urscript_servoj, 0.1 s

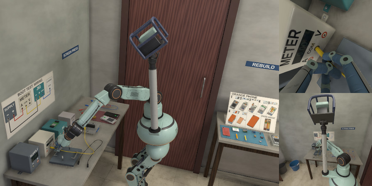R joints -50 61 65 -66 39 -81, 543 497 846, 65 0 -76, -76 1 -65, 12, tips 0 25 110, 4 -2 143, -10 6 148. Torso joints 278. Base. Camera -266 1780 2006, 17 -88 -43, -97 -23 8
servoj([-0.8768, 1.0717, 1.1369, -1.1504, 0.6785, -1.4074])
rq_move(234)
set_thumb([0.000, 0.025, 0.110])
set_index([0.004, -0.002, 0.143])
set_middle([-0.010, 0.006, 0.148])
set_torso([0.278])
set_base([0.000, 0.000, 0.0000])

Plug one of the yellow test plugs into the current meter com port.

servoj([-0.8783, 1.0708, 1.1382, -1.1492, 0.6780, -1.4088])
rq_move(220)
set_thumb([0.000, 0.025, 0.107])
set_index([0.008, 0.005, 0.143])
set_middle([-0.016, 0.010, 0.148])
set_base([0.000, 0.000, -0.0001])
